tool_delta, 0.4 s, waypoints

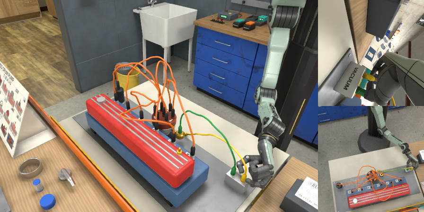R 301 728 548, -91 29 -30, 31 -2 -95, 13, tips 22 34 128, 23 78 130, 8 53 81, -14 49 74. Base. Camera 1618, 0 59 81, 100 1 0

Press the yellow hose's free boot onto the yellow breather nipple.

R483483441502501502498t501502500i500499501m500500507r500500505 B500500500
